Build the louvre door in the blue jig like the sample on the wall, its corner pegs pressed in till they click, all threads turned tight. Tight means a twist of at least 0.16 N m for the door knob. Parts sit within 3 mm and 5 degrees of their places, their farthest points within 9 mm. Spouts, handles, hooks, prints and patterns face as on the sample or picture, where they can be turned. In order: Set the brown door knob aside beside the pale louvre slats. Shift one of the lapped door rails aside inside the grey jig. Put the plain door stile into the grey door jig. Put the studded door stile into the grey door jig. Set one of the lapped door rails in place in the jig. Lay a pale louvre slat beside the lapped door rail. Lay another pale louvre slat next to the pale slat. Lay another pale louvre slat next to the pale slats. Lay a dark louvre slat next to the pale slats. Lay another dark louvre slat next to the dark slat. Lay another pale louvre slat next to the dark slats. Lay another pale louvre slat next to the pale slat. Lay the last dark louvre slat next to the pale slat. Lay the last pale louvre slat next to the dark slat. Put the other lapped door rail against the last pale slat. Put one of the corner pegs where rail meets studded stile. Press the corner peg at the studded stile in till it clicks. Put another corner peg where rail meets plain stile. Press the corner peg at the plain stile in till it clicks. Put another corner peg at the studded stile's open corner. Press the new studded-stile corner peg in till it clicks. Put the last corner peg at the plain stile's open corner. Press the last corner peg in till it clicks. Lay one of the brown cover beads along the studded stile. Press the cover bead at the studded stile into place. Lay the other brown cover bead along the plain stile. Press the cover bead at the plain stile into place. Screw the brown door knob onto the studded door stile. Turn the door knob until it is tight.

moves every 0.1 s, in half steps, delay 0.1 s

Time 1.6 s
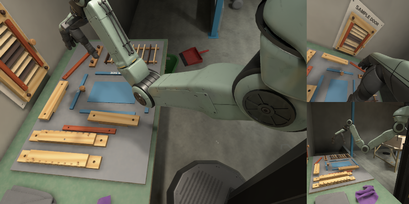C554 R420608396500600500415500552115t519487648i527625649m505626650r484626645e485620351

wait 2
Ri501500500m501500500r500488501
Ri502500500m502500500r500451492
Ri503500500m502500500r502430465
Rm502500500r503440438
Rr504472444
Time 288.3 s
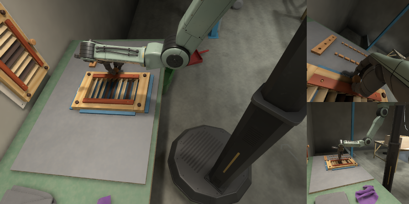C554 R433667429500600503551497586021t519536648i531575650m508575650r486552567e502601383

R497500500499562496500
R499500501499532499500
hold
R499500501499500499500
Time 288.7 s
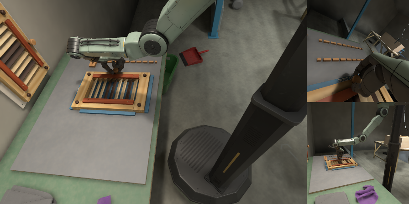C554 R433667429502600502578497562021t519536648i531575650m508575650r486552567e492594386

hold
hold
R499500501500496500500t502510498i499495499m500494498
R499500501500490500500t500502500i500499500m500499500
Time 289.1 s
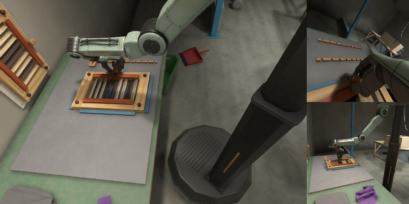C554 R433667429503600502578497562021t519536648i531575650m508575650r486552567e492594386

R497500500500474500500t500499500i500501500m500501500
R499500499500458500500
R500500500500440500500t500499500i500501500m500501500
R500502500500424500500
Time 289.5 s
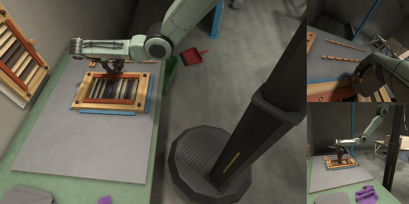C554 R432667429502600502561497579024t519534649i531577650m508577650r486552567e502600383

R501502499500416500500t500496500i500504500m500504500
R501500499500414500500t500495499i500505499m500506499r500498505
R503500500500418500500t500496500i500504500m500506499r500499506
R503502500501422501500t500499500m500502500r500499506
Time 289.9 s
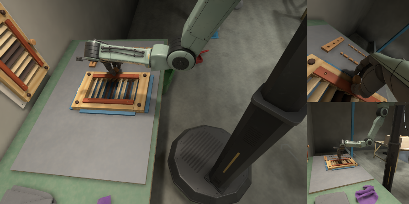C554 R432666429501600503503497600032t519530648i531581650m508582650r486551570e522610379

R503502500501426501500r501499507
R501500499500430503500
R501500501499436501500r500498505
R501502501500440500500r500499503
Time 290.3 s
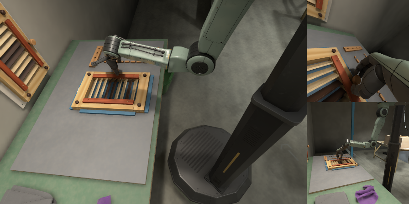C554 R433666429499600503450497587034t519530649i531582650m508583650r487549577e535614378

R501502501500442500500
R501502501499446501500
R501500501499448501500
R501500501499448501500
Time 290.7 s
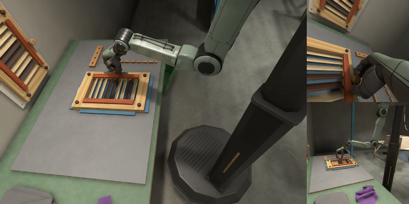C554 R433667429498600502418498558034t519530649i531582650m508583650r487548580e540614379

R500500500499448501500
R500500500500448500500
R501500501500446500500
R500500503500444500500
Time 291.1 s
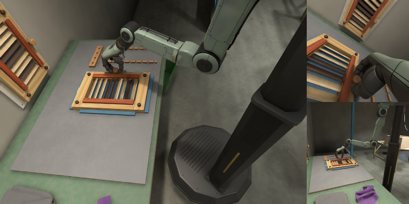C554 R433667429497600501402497521034t519530649i531582650m508583650r487548580e538614383

R500500503500442500500
R501502501499436499500
R501502501499432499500
R499500501499428499500
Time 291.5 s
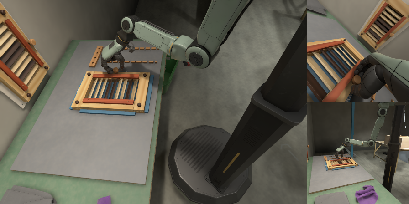C554 R433667429497600500403497475034t519530649i531582650m508583650r487548580e530611391

R499500501499422499500
R500500503499418499500
R500500503499416499500
R499498501499420499500
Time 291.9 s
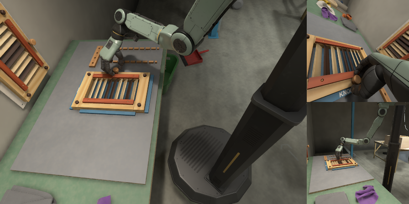C554 R433667429497600498434497425034t519530649i531582650m508583650r487548580e515602404

R499498499500424497500
R500500500500430497500
R500498500500438497500
R500498500500444497500
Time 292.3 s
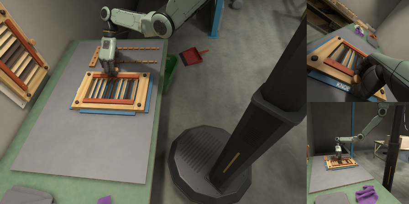C554 R432667429499600497484497401034t519530649i531582650m508583650r487548580e498588413

R500498500501462499500
hold
R501500499
hold
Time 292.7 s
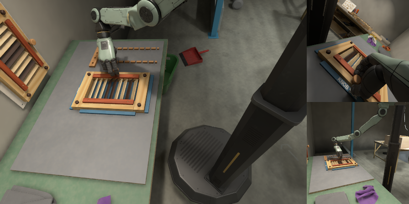C554 R432667429500600497507497400034t519530649i531582650m508583650r487548580e492583415

Rt500501500i500497500m500499500
R500500500500502500500t500504500i500494500m500495500
R500502500500504500500t500505500i500493500m500495500
R500502500500508500500i500493500m500494500
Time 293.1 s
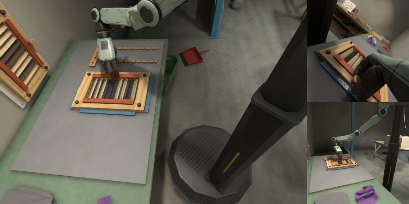C554 R432667429500600498505497400028t519532649i531578650m508580650r487548580e493583415

R500500500500512500500t500504500i500498499m500494499
R500500500500524500500t500499500m500494500
R501500501500538500500t501504499i499495499m500498499
R501500501499552501500t502510497i498492498m500497498r500500497
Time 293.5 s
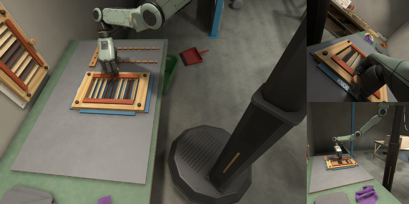C554 R432667429500600497491498400024t519533649i532576650m508575651r487548580e499589413

R501502501499564501500t502516496i498489498m500494497r500500496
R501502501500572500500t502516496i498490497m500493497
R501500499501576501500r500500496
R501502499501580501500m499493497
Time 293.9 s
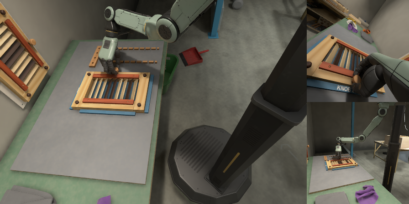C554 R433667429499600497445497417021t519535648i531575650m508575650r487548576e515602404

R501502499501582501500r500500497
R501500499501580501500r500501497
R500500500501576501500
R500502500500572500500r500501497
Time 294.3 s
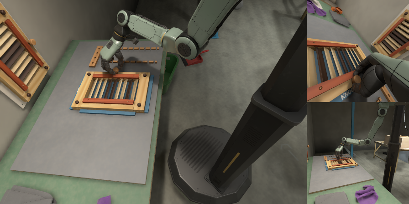C554 R433667429498600499407497463021t518535648i531574650m508575649r487549572e529611391

R500500500501566501500
R501500499501562501500r500501497
R501500499501558501500
R500500500503554500500
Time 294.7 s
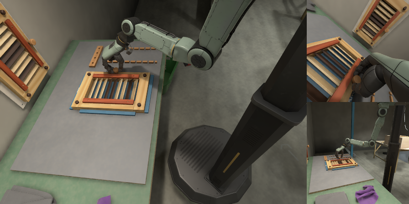C554 R433667429497600500401497512021t518535648i531574650m508575649r487550569e538614383

R499500499501552499500r500502499
R499500499500552500500
R500500500500554500500
R499500499500554500500
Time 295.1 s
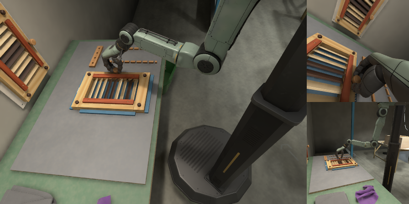C554 R433667429497600501414497550021t518535648i531574650m508575649r487552567e540614379

R499500499501554499500
R499500499501554499500
R499500499500556500500
R499500499500560500500
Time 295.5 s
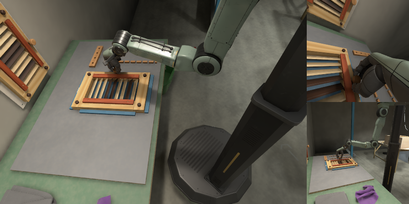C554 R433667429498600502441497581021t518535648i531574650m508575649r487552567e536614378

R499502499500566500500t504516496m500494498
R499500499500572500500
R499500499499576499500
R497502500500580497500
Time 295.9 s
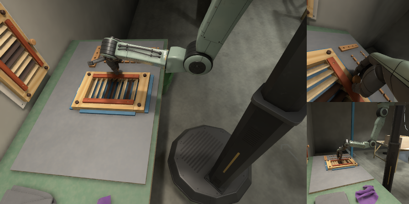C554 R433667429498600503489497599021t518535648i531574650m508575650r487552567e523610379

R496502498500584497500
R497500500499586499500
R497500500496582498500
R497502500497576497500
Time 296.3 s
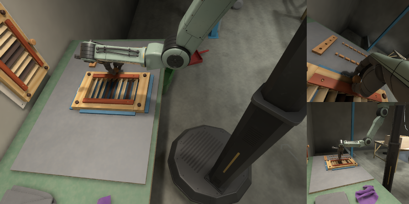C554 R433667429500600504550497587020t518535648i531575650m508575650r487552567e502601383

R497500500499564499500
R499500499499536499500
R499500499497512500500
hold
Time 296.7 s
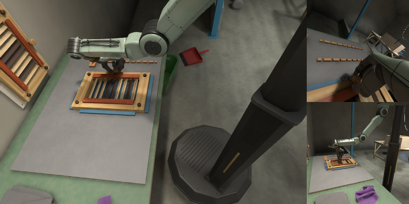C554 R432667429502600503578496562020t518536648i531575650m508575650r487552567e492593386

hold
R497500500499496499500t503510497i499493498m500496498
R497500500499490499500t500502500i500498500m500499500
R499500499497474500500t500499500i500501500m500501500
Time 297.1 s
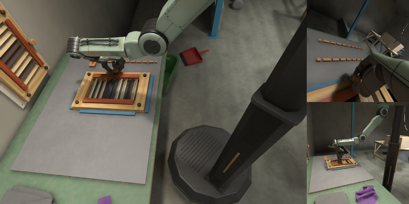C554 R432667429503600503577496564021t519535648i531575650m508575650r487552567e492594386

R500500500499458501500
R500502500500440500500t500499500i500500499m500501500
R501502499500426500500t500499500i500501500
R501502499500418500500t500496500i500504500m500503500
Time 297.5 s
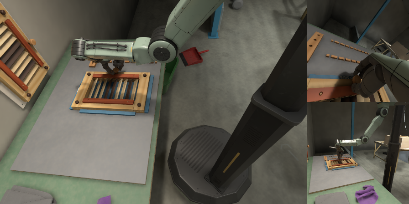C554 R432667429502600502549497587024t519534649i531577650m508577650r487552567e506603381

R501500499500414500500t500494500i499507500m500506500r500498504
R503500500500416503500t501496500i499505500m501506499r500497508
R503502500500422503500t501500500m501503500r500497508
R503502500501426501500m501500500r500498507
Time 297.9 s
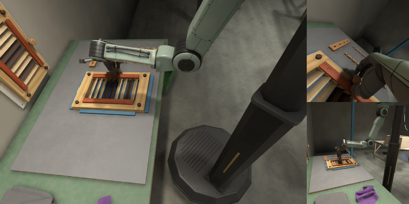C554 R432667429500600503488497599035t519529649i531583650m508583650r487550573e526611379

R503502500500430500500m500499500r500499505
R503502500499436501500i500499500
R501500501499440501500
R501500501499444501500
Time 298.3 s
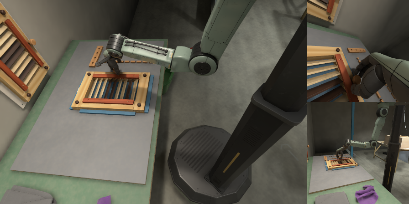C554 R433667429499600503440497580033t519530649i530582650m508583650r487548579e537614378

R501502501499446501500r500500501
R501502501500446503500
R501500501500446503500
R501500501499448501500
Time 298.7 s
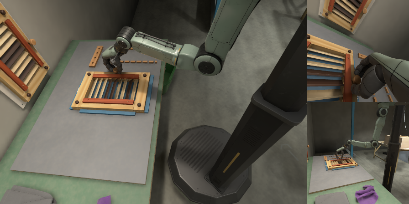C554 R433667429498600502413497549033t519530649i530582650m508583650r487548580e540614379

R501500501499448499500
R500500500499446499500
R499500501500444500500
R500500503500440500500
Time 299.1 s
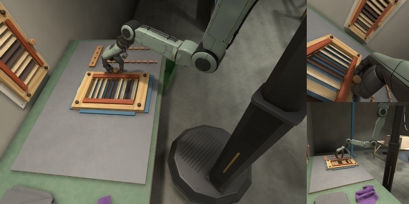C554 R433667429497600501401497510033t519530649i530582650m508583650r487548580e536613384

R500500503500436500500
R500500503499432499500
R500500503499428499500
R499500501499422499500
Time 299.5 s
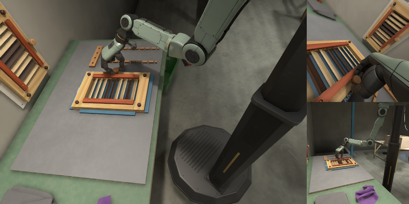C554 R433667429497600500408497461033t519530649i530582650m508583650r487548580e526609394

R500502500499416499500
R499500501499416499500
R499498501499420499500
R500498500500424497500
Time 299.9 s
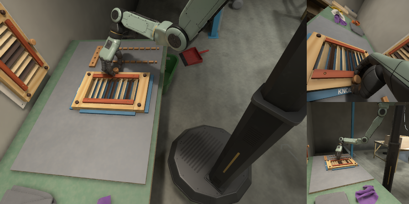C554 R432667429497600498448497415033t519530649i530582650m508583650r487548580e510599407

R500498500500434497500
R500498500500442497500
R500500500500446497500
R500500500501462499500
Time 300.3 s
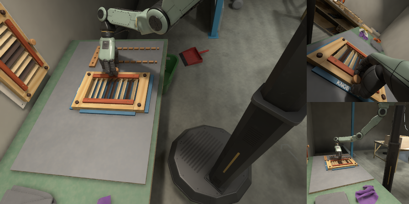C554 R432667429499600497494497400033t519530649i530582650m508583650r487548580e494585415

hold
hold
hold
hold
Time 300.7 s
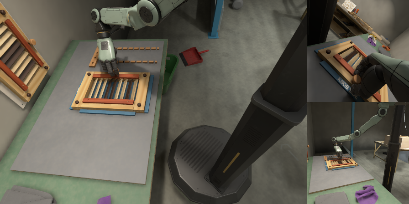C554 R432667429500600497506497400033t519530649i530582650m508583650r487548580e492583415

R500500500
hold
R501498499
hold
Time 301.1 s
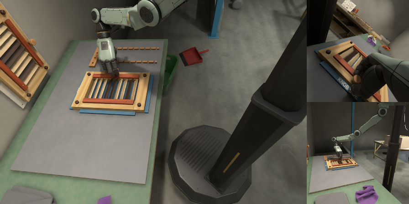C554 R432667429500600498506497400033t519530649i530582650m508583650r487548580e493583415

hold
hold
Rt500502500i500496499m500498500
R499500501500504500500t500504500i500493499m500495500
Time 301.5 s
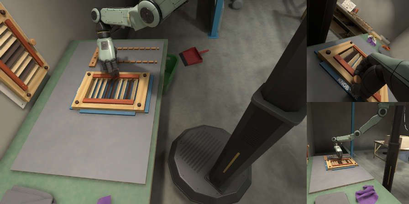C554 R433667429500600497506497400032t519531649i530581650m508582650r487548580e493583415

R500500500500508500500t500504500i500494500
R500500500500514500500t500504500i500496500m500495500
R501500501499528501500t500499500i500502500m500495500
R501500501499542501500m500495500
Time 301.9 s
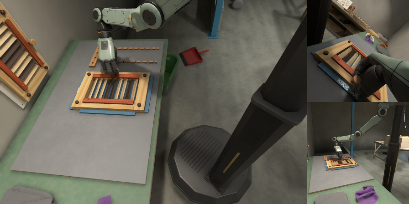C554 R433667429500600497493497400024t519534649i531577650m508577650r487548580e497587414

R500500500500554500500t500503499i500497499m500499499
R500502500500564500500t501510498i499493499m500496498r500501497
R503502500500572500500t502516496i499490498m499494497r500500496
R503500500500578500500t502516496m499493497
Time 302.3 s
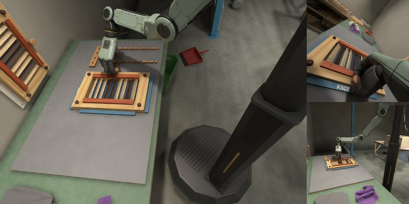C554 R433667429499600497449497414022t518535648i531576650m508576650r487549577e511599407

R501502499501582501500i499491498m499492497r500500497
R501502499501582501500t503515496r500500497
R501500499501580501500r500500497
R501502499501574501500m500494498r500500497
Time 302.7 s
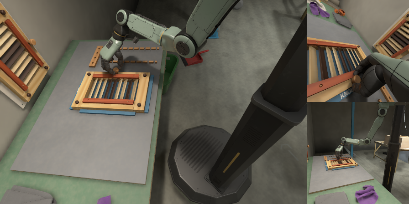C554 R433667429498600499409498459020t518536648i531575650m507575649r487548574e527609394

R501502499501570501500r500501497
R500502497501566501500
R500502497500562500500t504515496i498491497r500501497
R500502497500558500500
